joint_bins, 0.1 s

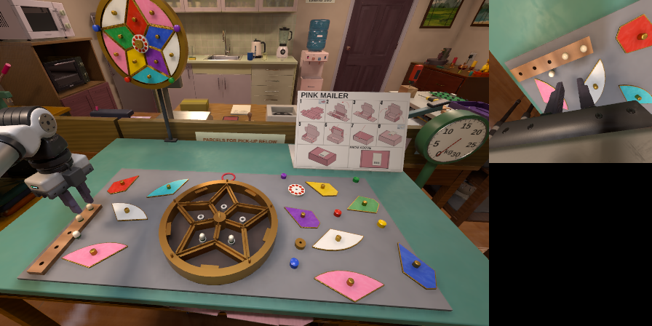R joints -93 104 81 79 78 101 110, 596 454 955, 0 -1 -100, 99 -14 0, 26. Torso joints 532. Base. Head 4 35. Camera 258 6 1341, 82 6 -57, 7 -100 0

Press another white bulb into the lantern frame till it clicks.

131 126 131 120 131 126 134 59 128 128 128 128 128 128
